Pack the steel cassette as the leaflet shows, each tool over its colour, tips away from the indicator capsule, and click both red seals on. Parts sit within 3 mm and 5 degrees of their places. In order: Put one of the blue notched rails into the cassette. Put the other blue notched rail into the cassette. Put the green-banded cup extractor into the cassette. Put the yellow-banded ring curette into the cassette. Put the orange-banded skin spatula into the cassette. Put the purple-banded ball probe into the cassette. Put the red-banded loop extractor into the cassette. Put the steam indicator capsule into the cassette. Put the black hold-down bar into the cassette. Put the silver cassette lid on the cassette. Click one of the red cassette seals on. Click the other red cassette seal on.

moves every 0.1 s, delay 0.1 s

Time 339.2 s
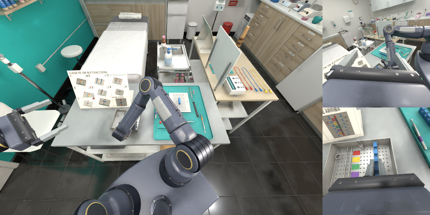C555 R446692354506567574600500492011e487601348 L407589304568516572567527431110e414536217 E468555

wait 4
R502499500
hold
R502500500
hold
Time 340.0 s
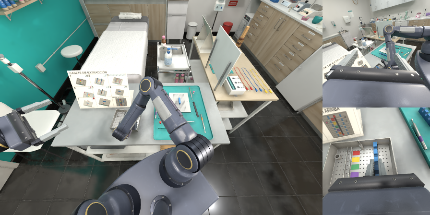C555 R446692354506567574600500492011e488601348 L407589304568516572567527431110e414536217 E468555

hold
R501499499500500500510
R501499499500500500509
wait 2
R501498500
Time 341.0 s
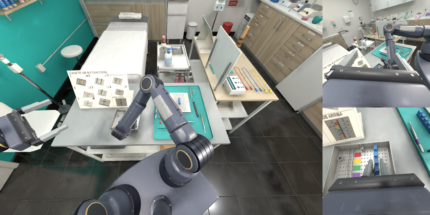C555 R446687354506567574600500492020e489598348 L407589304568516572567527431110e414536217 E468555

R516467507501499500500e522475504
R529475515502498499508e531478508
R539488520503498499500e535484510
R544496523503498500500
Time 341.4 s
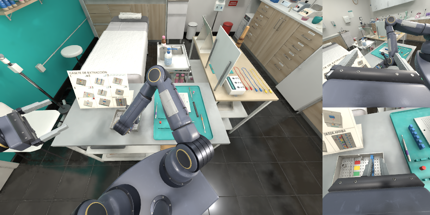C555 R454675358505566575600500494020e497587350 L407589304568515572567527431110e414536217 E468555

R546503524503497500500
R546505524503497500500
R548506524503497500500
R546506523503498500500
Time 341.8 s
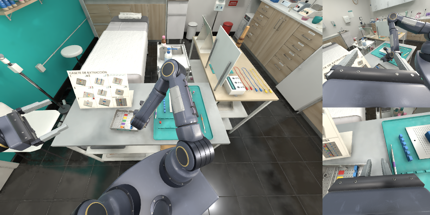C555 R472676368502563578600500498028e513583354 L407589304568516572567527431110e414536217 E468555

R547506523503498500500
R546505523503497500500
R546505523502497500500
R545505523502497500500
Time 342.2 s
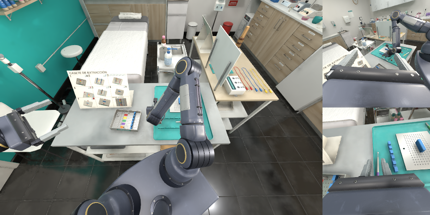C555 R490679378498560580600500502028e529581355 L407589304568516572567527431110e414536217 E468555

R538504519502498500500
R529503514502498500500
R518502509
R510501505
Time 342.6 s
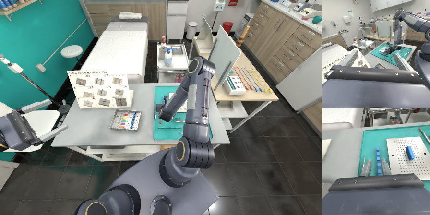C555 R505681386496558581600500505028e542579354 L407589304568516572567527431110e414536217 E468555

R504499501501500500500
hold
hold
hold
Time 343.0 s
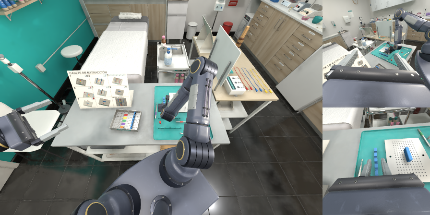C555 R506681387496557582600500505028e544579353 L407589304568516572567527431110e414536217 E468555

hold
hold
hold
R499499500
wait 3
R500503503
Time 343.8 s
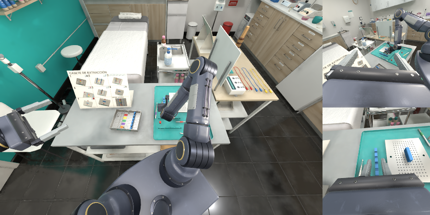C555 R506681387496557582600500505028e544579353 L407589304568516572567527431110e414536217 E468555

R499507508
R499511511
R499513511
R499515509
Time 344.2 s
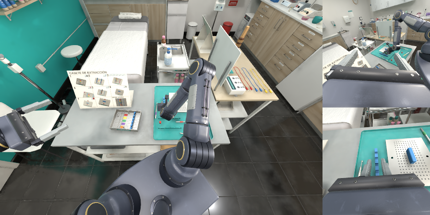C555 R505684390496557582600500505028e544582354 L407589304568516572567527431110e414536217 E468555

R499516506
R500515503
R501512501
R501509499
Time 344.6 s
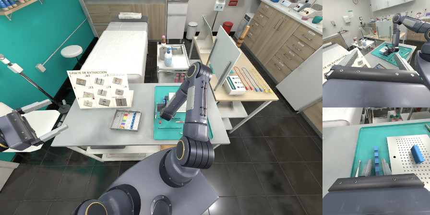C555 R505691393496557582600500505028e543588357 L407589304568516572567527431110e414536217 E468555

R500505499
hold
hold
R501499499500500500472
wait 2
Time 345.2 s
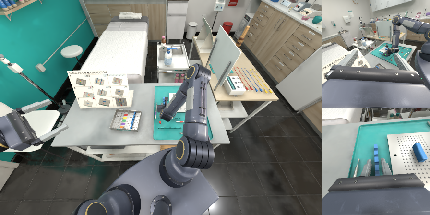C555 R505693393496557582600500505028e543591358 L407589304568516572567527431110e414536217 E468555

hold
hold
hold
hold
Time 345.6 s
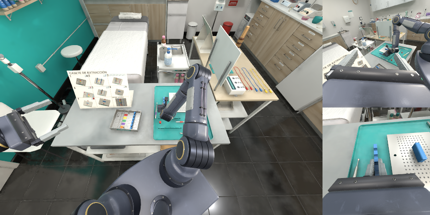C555 R505693393496557582600500505011e543591358 L407589304568516572567527431110e414536217 E468555

hold
R500488499
R499475499
R493463497500501500500
R485461492
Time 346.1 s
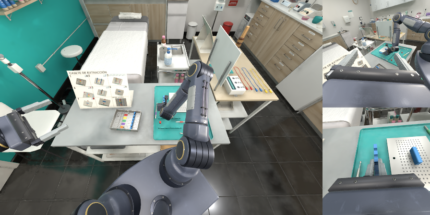C555 R505686393496557582600500505011e543586356 L407589304568516572567527431110e414536217 E468555

R471467487500501500500
R459477482500502500500
R451488478500503500500e456500503
R448495477
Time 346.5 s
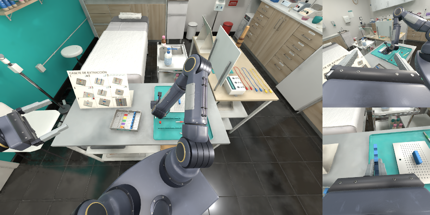C555 R492675387498558582600500503011e537576353 L407589304568516572567527431110e414536217 E468555

R448498477500502500500
R449499477500503500500
R449499477
R449500477500502500500
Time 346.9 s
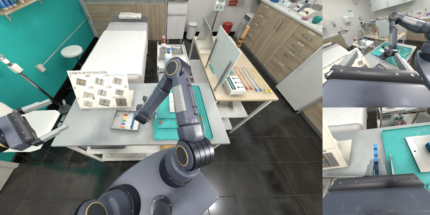C555 R470674378501558582600500499011e517580354 L407589304568516572567527431110e414536217 E468555

R448500476500502500500
R447499476500502500500
R448499476500502501500
R449499477500502501500
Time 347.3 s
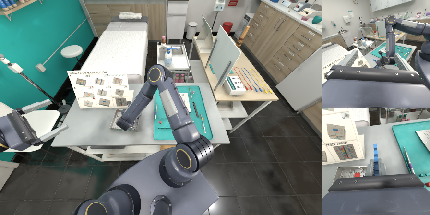C555 R449674368504558582600499496011e498586350 L407589304568516572567527431110e414536217 E468555

R450500477500502500500
R451501478500502500500
R459508481
R468514485500501501500
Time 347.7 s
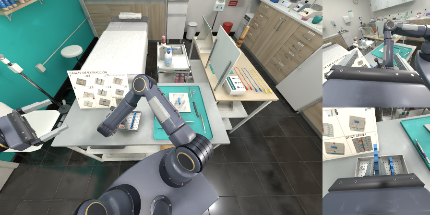C555 R429675359507558581600499492011e481593342 L407589304568516572567527431110e414536217 E468555

R483516492
R494514497
R500510500
R501505500
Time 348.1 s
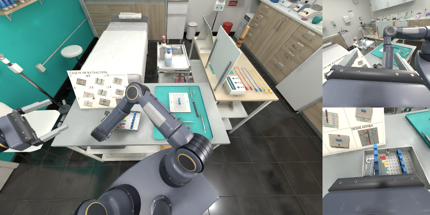C555 R422681356507558581600500492011e473600337 L407589304568516572567527431110e414536217 E468555

hold
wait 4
R503499500
hold
hold
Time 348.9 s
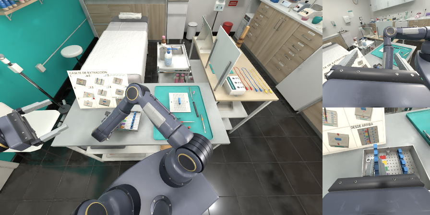C555 R422682356507558581600500492011e473600337 L407589304568516572567527431110e414536217 E468555

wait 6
R501501500
R501504500501500500500
R501508500
R501511500
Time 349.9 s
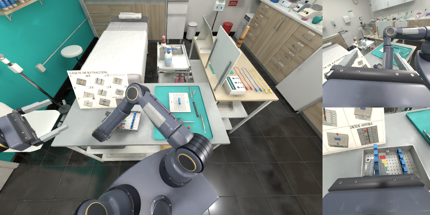C555 R422683356507558582600500492011e473601337 L407589304568516572567527431110e414536217 E468555

R501513500
R501514500
R501513500
R501512499
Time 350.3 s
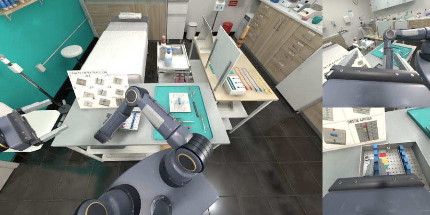C555 R422688356507557582600500492011e472605336 L407589304568516572567527431110e414536217 E468555

R501508499
R501504500
hold
hold
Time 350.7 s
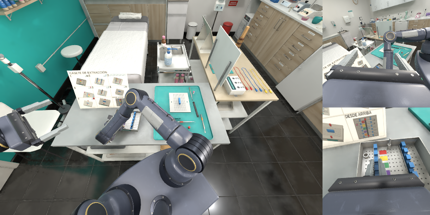C555 R422692356507557582600500492011e471608336 L407589304568516572567527431110e414536217 E468555

hold
R501499499500501500510
R501499499500500500509
R501499499500500500500
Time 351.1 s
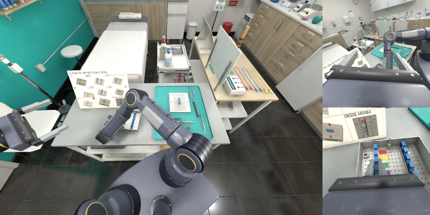C555 R422692356507557582600500491013e471608336 L407589304568516572567527431110e414536217 E468555

hold
R502494500
R501484500
R502472500
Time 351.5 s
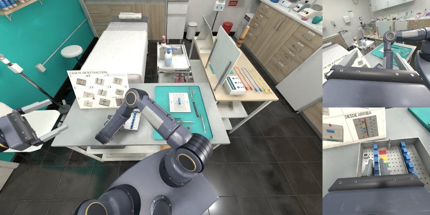C555 R422691356507557582600500492020e471607336 L407589304568516572567527431110e414536217 E468555

R503462501
R511462505497500500500
R525470511493500501500e534472522
R538483517490499501504
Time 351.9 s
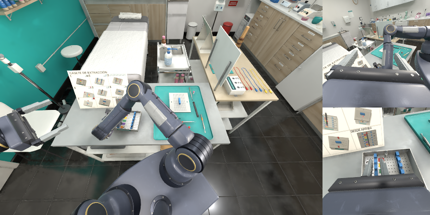C555 R425677358507559580600500492020e475597338 L407589304568515572567527431110e414536217 E468555

R546493521488499501500
R547500521487499501500
R549504522487499501500
R550505522486499501500
